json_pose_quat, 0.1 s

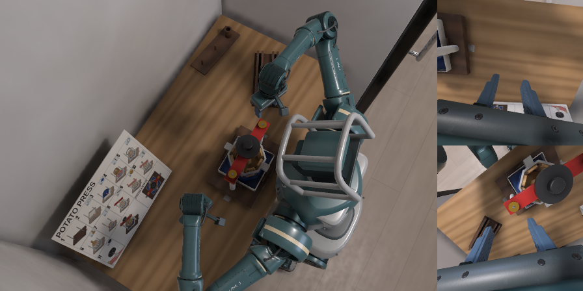R 284 -136 328, 0 0 -100, 35 94 0, 60. L 311 272 212, -1 0 -100, 16 99 0, 39. Base. Camera 97 436 1607, 19 -28 -94, -87 -50 -3
{"right": {"position": [0.284, -0.136, 0.328], "rotation": [0.002, -0.180, -0.984, -0.002], "gripper": 0.060}, "left": {"position": [0.311, 0.272, 0.212], "rotation": [0.008, -0.079, -0.997, -0.002], "gripper": 0.039}, "base": [0.000, 0.000, 0.000]}

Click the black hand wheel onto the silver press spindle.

{"right": {"position": [0.285, -0.138, 0.328], "rotation": [0.002, -0.180, -0.984, 0.001]}}
